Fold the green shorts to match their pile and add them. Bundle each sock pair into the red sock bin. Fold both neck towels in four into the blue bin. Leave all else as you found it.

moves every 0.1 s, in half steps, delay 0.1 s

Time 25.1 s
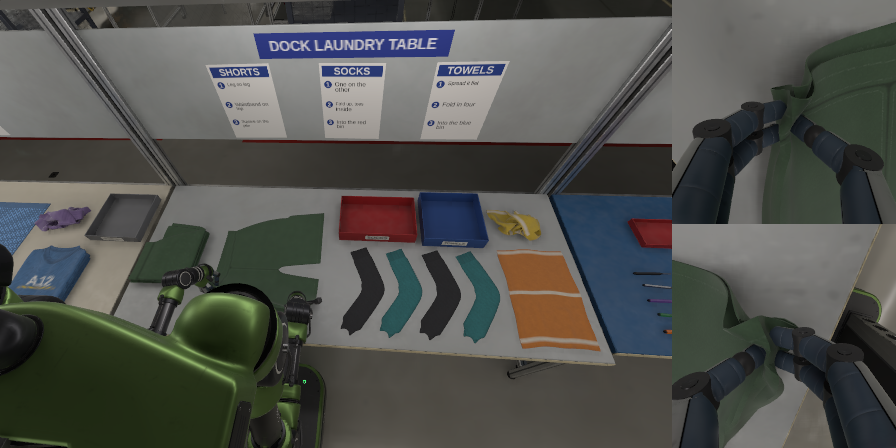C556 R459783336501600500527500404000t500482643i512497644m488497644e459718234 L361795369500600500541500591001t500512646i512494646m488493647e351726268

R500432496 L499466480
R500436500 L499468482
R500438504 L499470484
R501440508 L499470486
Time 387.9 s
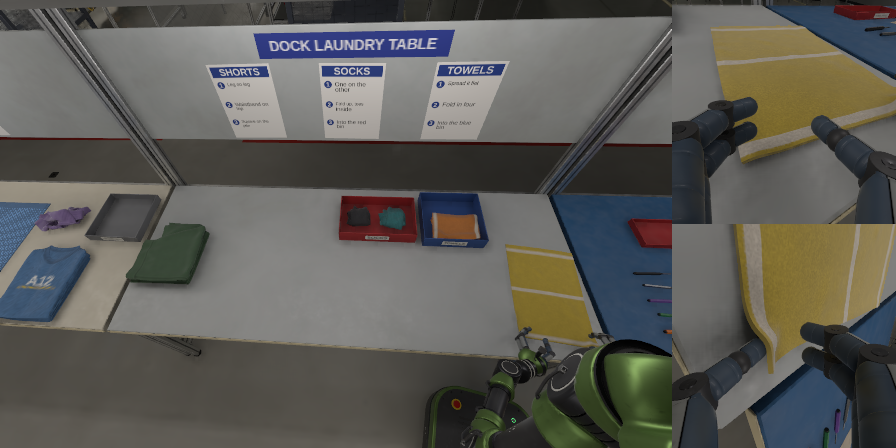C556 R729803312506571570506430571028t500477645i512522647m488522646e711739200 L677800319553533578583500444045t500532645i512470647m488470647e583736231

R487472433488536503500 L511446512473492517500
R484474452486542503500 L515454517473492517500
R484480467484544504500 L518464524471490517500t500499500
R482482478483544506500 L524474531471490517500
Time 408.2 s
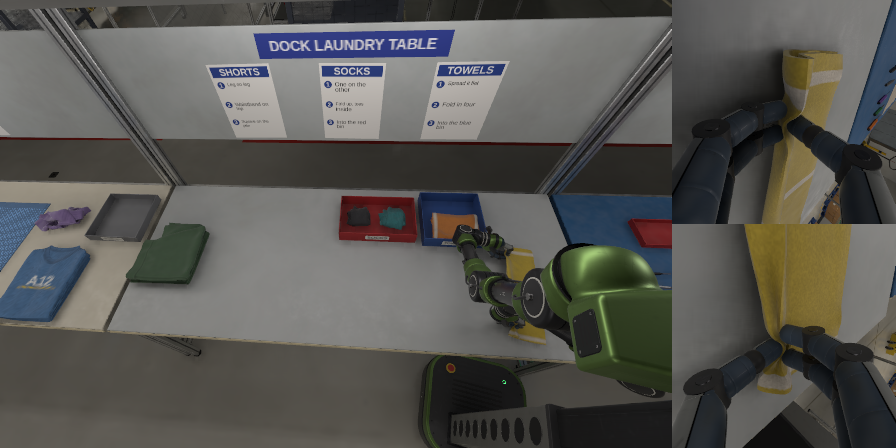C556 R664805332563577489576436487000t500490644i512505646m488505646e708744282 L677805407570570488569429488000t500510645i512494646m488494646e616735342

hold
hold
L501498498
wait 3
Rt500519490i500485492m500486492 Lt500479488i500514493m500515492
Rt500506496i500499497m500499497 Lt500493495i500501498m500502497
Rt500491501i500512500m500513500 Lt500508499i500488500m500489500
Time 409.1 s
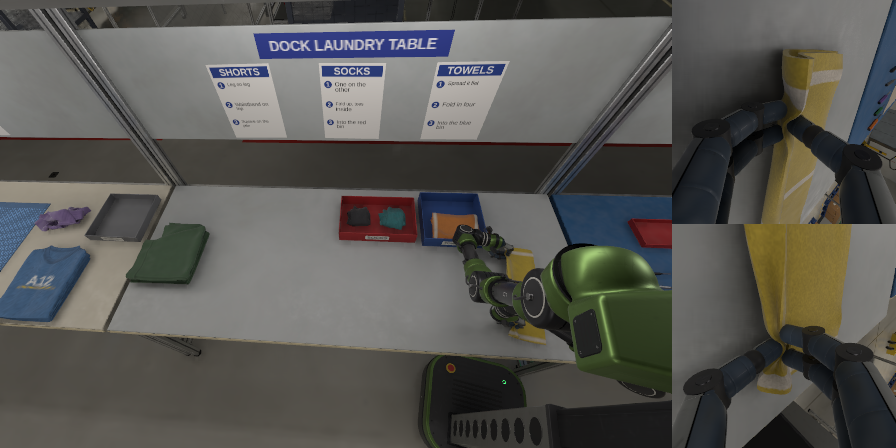C556 R664805332563577489576436487000t500490644i512506646m488505646e708744282 L677805407570571488570429488000t500511645i512494646m488494646e616736342

Rt500487502i500515501m500516501 Lt500512500i500485501m500485501
Rt500485502i500515501m500516501 Lt500514501i500484501m500484501
Rt500492501i500509501m500509501 Lt500508501i500492501m500491501
Rt500498500i500503500m500503500 Lt500502501m500497501
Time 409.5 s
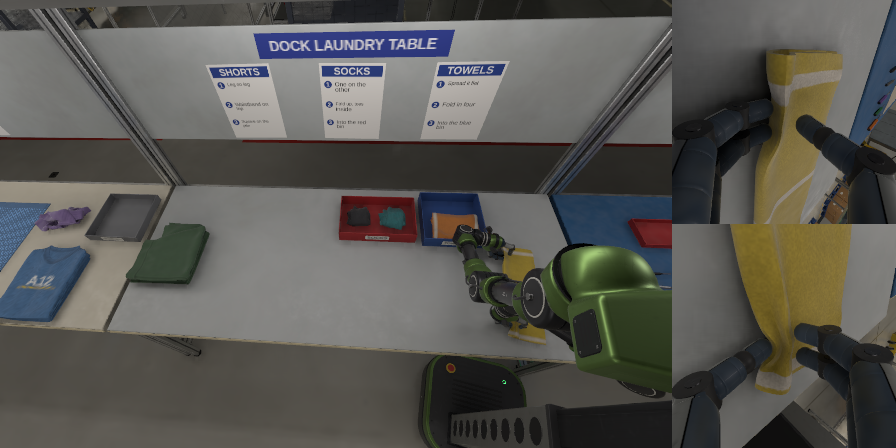C556 R664805332563577489576436487023t500479645i512519647m488519646e708744282 L677805407570570488570429488023t500521645i512480646m488480646e616736342

Li500501500m500501500
Rm500499500 Lt500499500i500501500
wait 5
R489484499 L489484499502500501500
R473462500503498503500 L473462500503498503500
R473444507503502512500 L456442499504496509500
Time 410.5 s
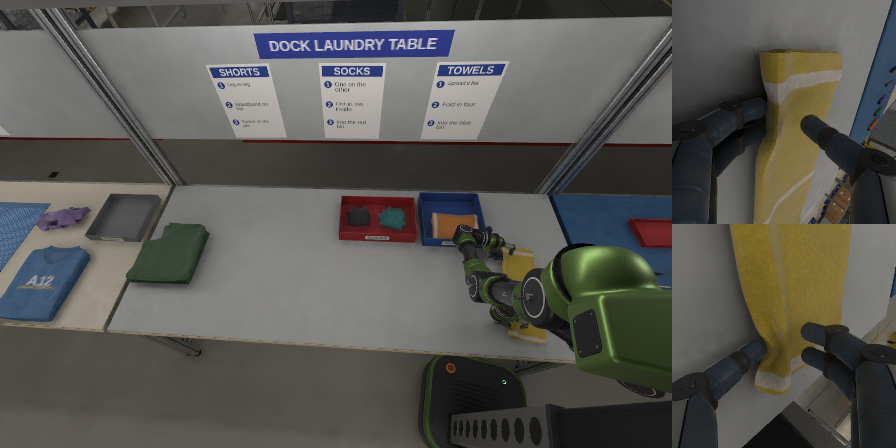C556 R663804332563577489576436487028t500477645i512522647m488522647e708744282 L676804408570571488570429488028t500523645i512478646m488478646e615737340

R486434512505510521500 L449430492503494514500
R505438519507518529500 L445426485502492518500
R516448525508524533500 L447428478503490520500
R523460527508528533500 L444432475501488522500
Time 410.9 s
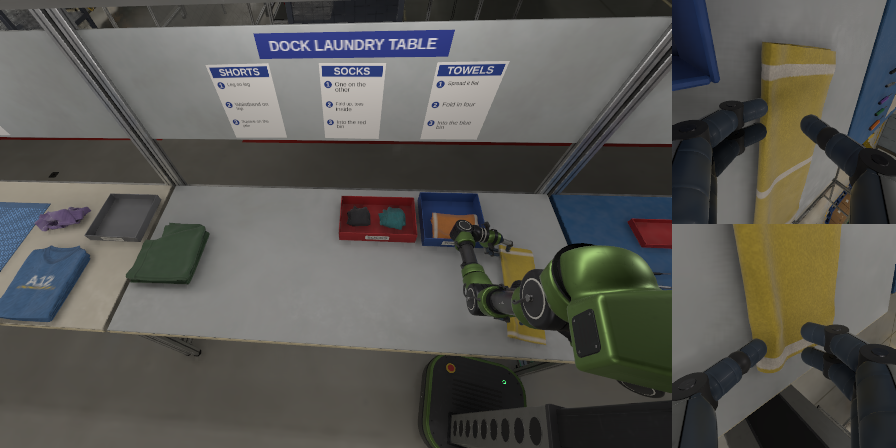C556 R660794335553584488582446481028t500477645i512522647m488522647e711744280 L667793407564576492575435489027t500523645i512478646m488478646e613741328

R526470531510530533500 L439440470501486522500
R530478536512530530500 L432450468501486522500
R534484539513532528500 L425460465501486522500
R538486544513534526500 L423468464501486522500
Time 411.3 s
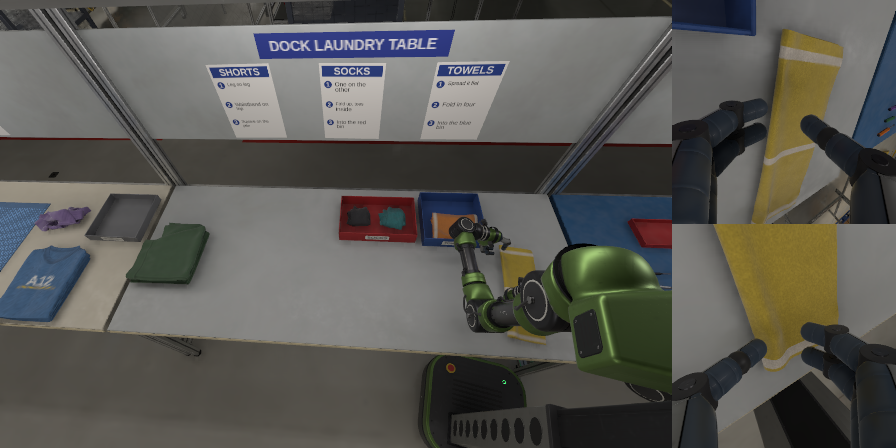C556 R663790339536592486586461466028t500477645i512522647m488522647e715745277 L658785403556583497583444494027t500523645i512478646m488478646e611743320

R543488547514536523500 L422472462500486523500
R546490550514536521500 L422476460499486521500
R550492551515536519500 L421480458499486521500
R553494555515538517500 L421486458499486519500
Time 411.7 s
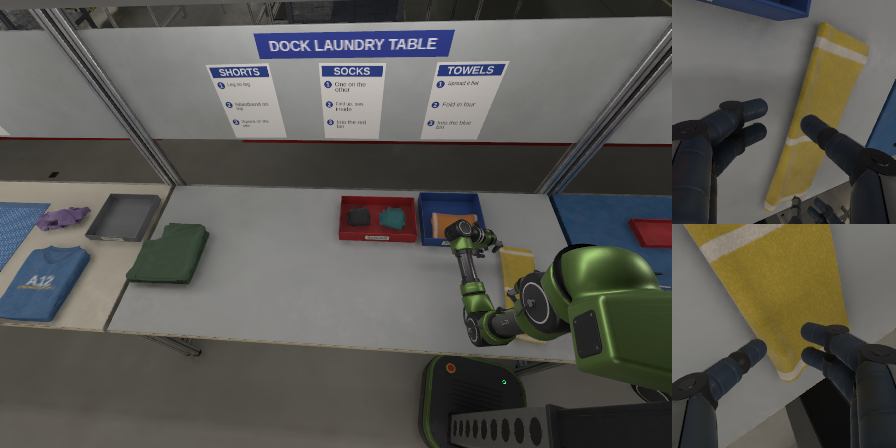C556 R670788348519597487581478445028t500477645i512522647m488522647e719745273 L644780397544590502590456502027t500523645i512478646m488478646e610745309

R554494559514538515500 L421490456499486519500
R545496547511532512500 L437494464498488515500
R528498528508520506500 L461496477
R513500511
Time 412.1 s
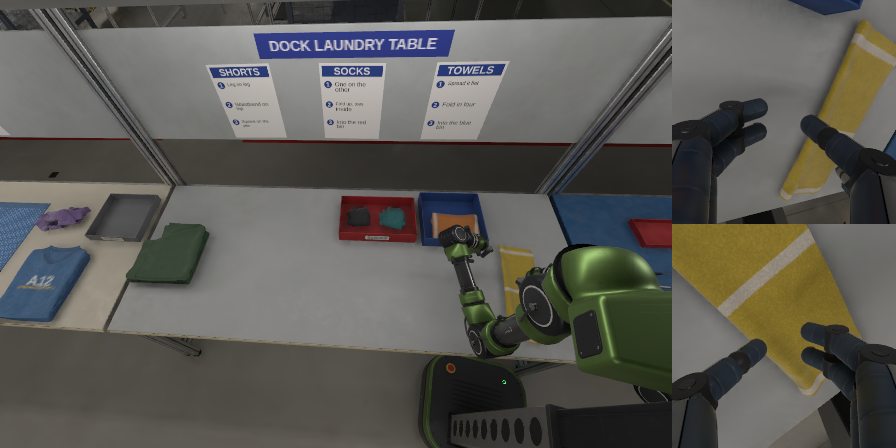C556 R678787357508599491569488429028t500477645i512522647m488522647e719745271 L631779391535593504593464509027t500523645i512478646m488478646e611745302

hold
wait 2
R501498498
hold
R505498497 B500501501
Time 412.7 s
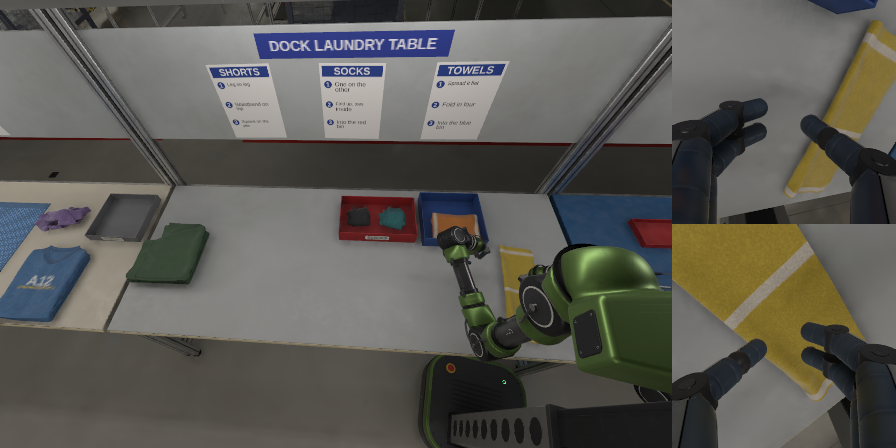C556 R679787358507599492568489427028t500477645i512522647m488522647e719745271 L630779390534594504593466510027t500523645i512478646m488478646e611745302

R507498496 B500503502
R511500495500502500500 B500504503
R513500495 B500504503
R517500494 B500505504
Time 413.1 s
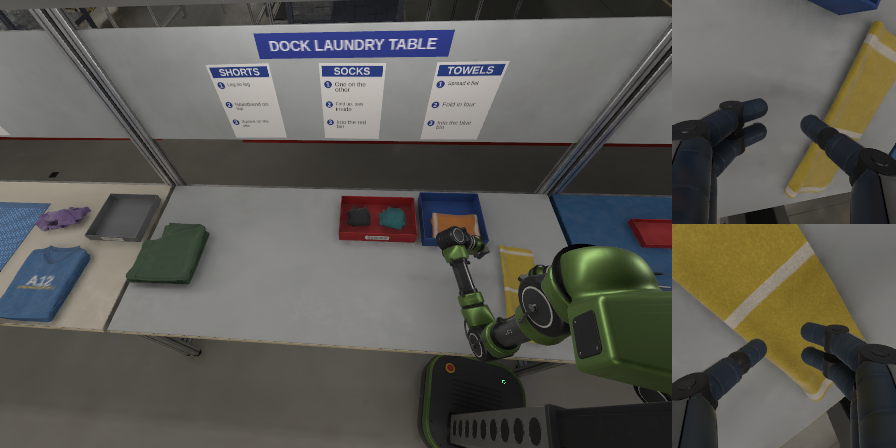C556 R679787358507599492568489427028t500477645i512522647m488522647e718745271 L628779390534594504593466510027t500523645i512478646m488478646e609745302

R521498493500502500500 B500506504
R525498492 B500507505
R527498492500504500500 B500507506
R531500491 B500508507
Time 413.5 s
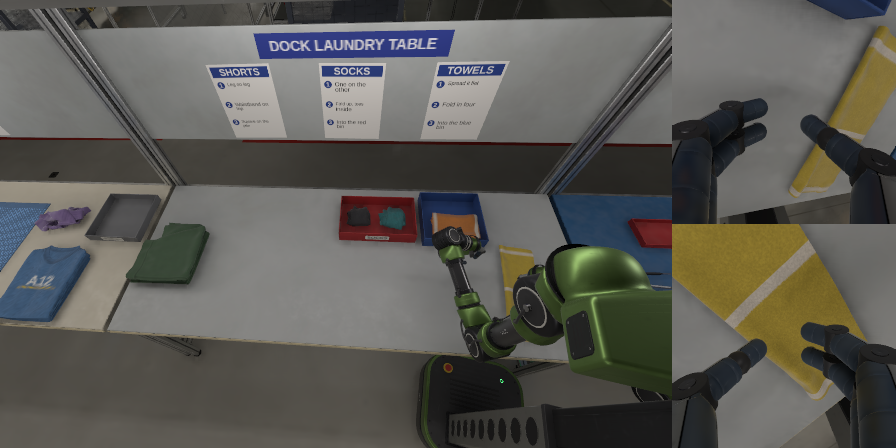C556 R679787358507599492568489428028t500477645i512522647m488522647e716745270 L624779390534594505593466511027t500523645i512478646m488478646e606745302

R532500489500504500500 B500509507
R536500488500504500500 B500510507
R538498488500504500500 B500511508
R542498487500504500500 B500512509
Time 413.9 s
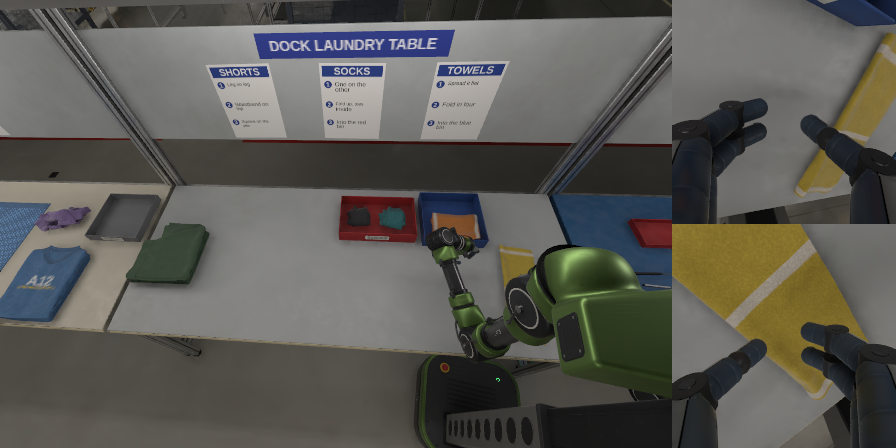C556 R678787358507599492568489427028t500477645i512522647m488522647e713744269 L618779390534594505593466513027t500523645i512478646m488478646e602745302

R544498487500504500500 B501512509
R548500486500506498500 B501513510
R550500486 B500514510
R552500486502506500500 B500514511
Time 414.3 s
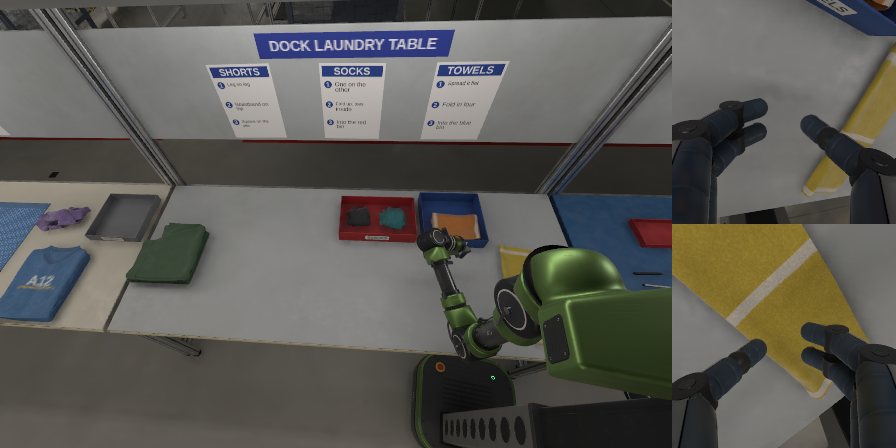C556 R678787358507599492568489428028t500477645i512522647m488522647e708744268 L610779391534594506593466516027t500523645i512478646m488478646e595745302

R552500483502506500500 B500514511
R556498483502506500500 B500515512
R558498485500506498500 B500516512
R560500483500506498500 B500516512
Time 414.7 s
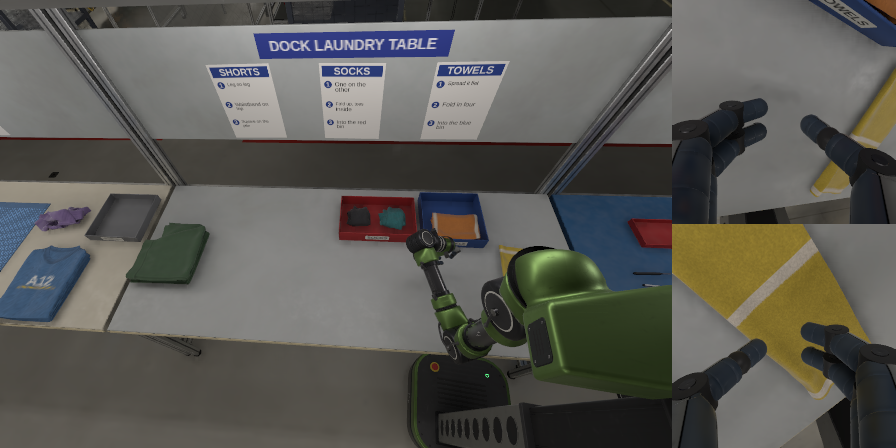C556 R678787358507599493568490428028t500477645i512522647m488522647e701743265 L600778390534594507592466519027t500523645i512478646m488478646e588745301

R560500483500506500500 B500516512
R562500482500506500500 B500517513
R564498480500506500500 B500518513
R564498481500506498500 B500518514
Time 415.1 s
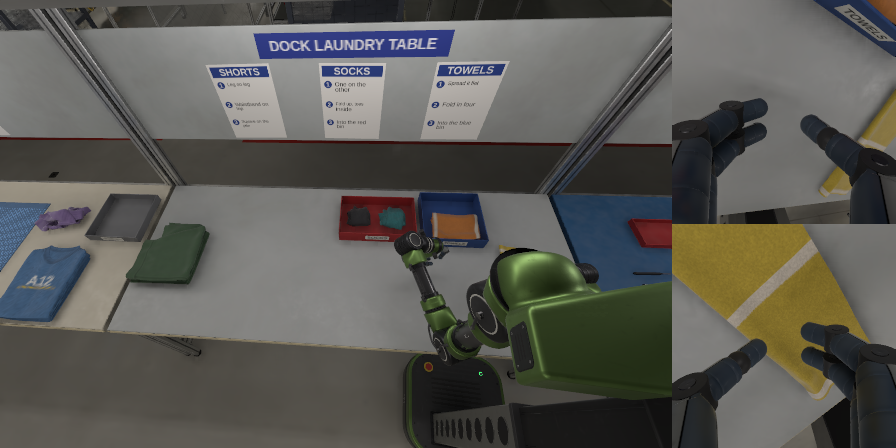C556 R678787358507599493568490428028t500477645i512522647m488522647e692742264 L588779390533594509591466522027t500523645i512478646m488478646e580745300

R564498481500508498500 B500517514
R565500482500508498500 B500517514
R567500483500508500500 B500518513
R567500481500506500500 B500518513
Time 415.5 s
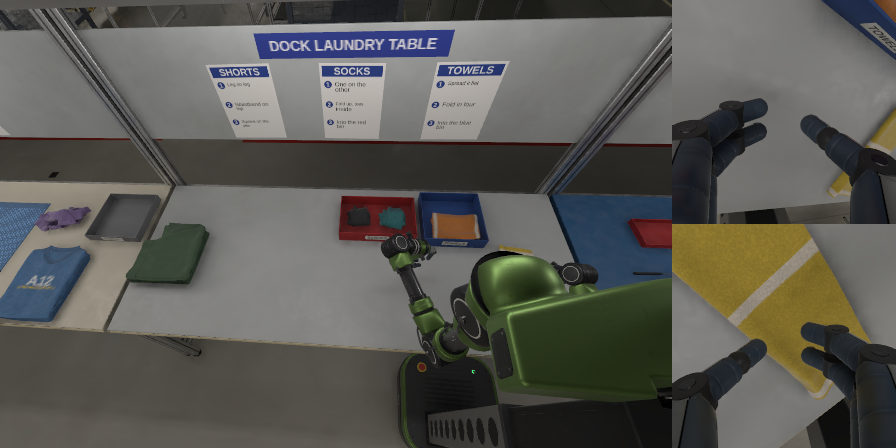C556 R678787358507599493568490428028t500477645i512522647m488522647e681741264 L576779389533594510590466526027t500523645i512478646m488478646e572745299

R567500480500506500500 B500518514
R567498480500506498500 B500518514
R567498481500508498500 B500518514
R567498482500508498500 B500518514
